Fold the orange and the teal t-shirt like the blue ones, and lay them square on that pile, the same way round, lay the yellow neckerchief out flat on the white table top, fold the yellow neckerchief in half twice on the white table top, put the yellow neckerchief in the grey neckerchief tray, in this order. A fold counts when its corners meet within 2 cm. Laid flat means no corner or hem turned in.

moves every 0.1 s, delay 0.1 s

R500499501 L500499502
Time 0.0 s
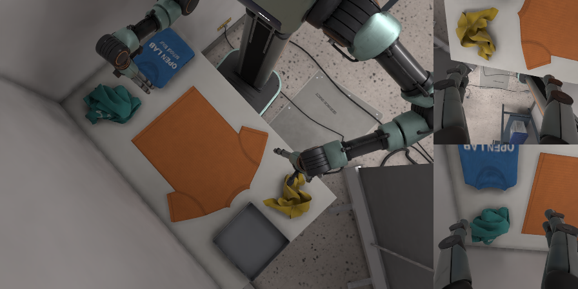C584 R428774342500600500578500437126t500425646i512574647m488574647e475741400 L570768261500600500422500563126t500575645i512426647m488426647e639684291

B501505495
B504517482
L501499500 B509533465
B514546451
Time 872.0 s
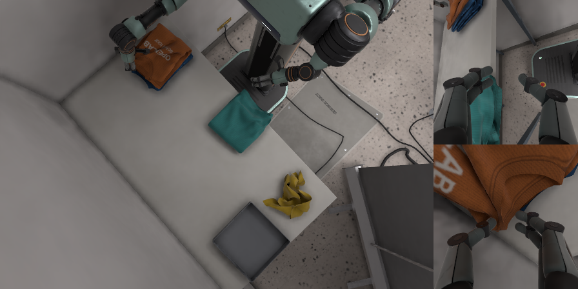C584 R414813373485599503503504400032t500475645i512524646m488524646e481756424 L548821354427568508562562549044t500531646i512470647m488470646e626718382

R501491500
R500488500
R500486499
R501486500
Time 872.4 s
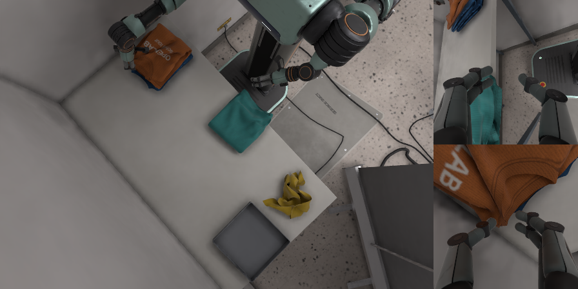C584 R414809373485599503503504400032t500475645i512524646m488524646e481756424 L548821354427568508562562549044t500531646i512470647m488470646e626718382

R501486500
R501490500
R500494500
hold
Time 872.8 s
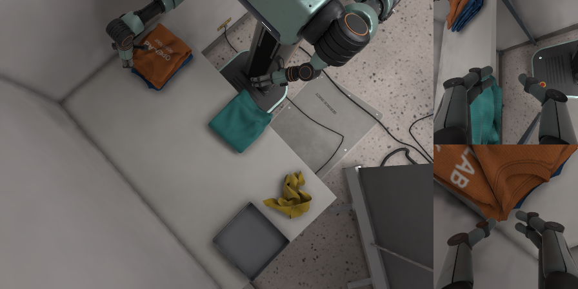C584 R414804372485599503504504400032t500475645i512524646m488524646e480755425 L548821354427568508562562549044t500531646i512470647m488470646e626718382

hold
R500500500
R501500499t500503500i500498500m500498500
R502499498500501499500t500512497i500491498m500491498
R505499497500501498500t500503499i500498499m500498499
R509500496500502498500t500513495i500490497m500490497
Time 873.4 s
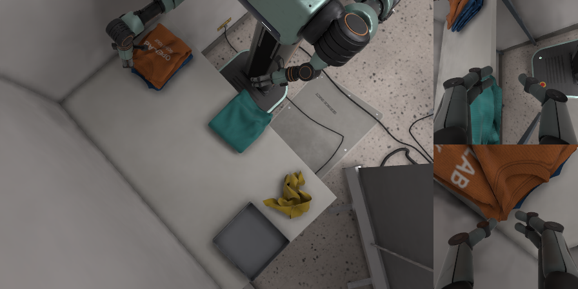C584 R414804372486599503503504400027t500478645i512522646m488522646e480755424 L548821354427568508562562549044t500531646i512470647m488470646e626718382

R513500494500503497500t500496501i500501501m500502501
R517500492500504495500t500496502
R518500490499505495500
R519501490499505494500
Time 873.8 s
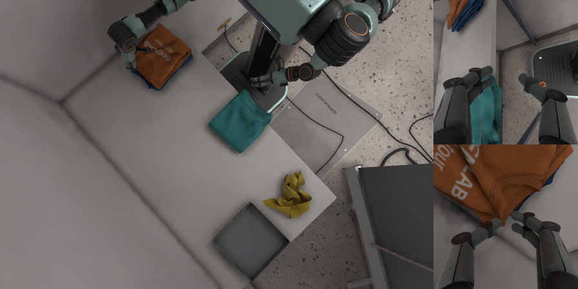C584 R419804370491599504499504400020t500482644i512518646m488518646e482756421 L548821354427568508562562549044t500531646i512470647m488470646e626718382

R519502490499506494500
R518502490499506494500
R518502491499505494500
R519502491499505494500
